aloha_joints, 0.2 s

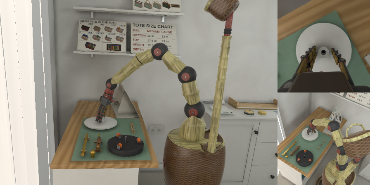R joints 25 18 26 89 0 31 -1, 633 -280 63, 25 -12 -96, -41 -91 0, 58. Torso joints 107. Camera 538 1411 714, -10 -96 -26, -99 9 5
[0.436, 0.306, 0.460, 1.553, 0.001, 0.538, -0.011, 0.44, 0.107]

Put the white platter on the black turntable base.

[0.436, 0.307, 0.460, 1.553, 0.001, 0.537, -0.012, 0.20, 0.107]
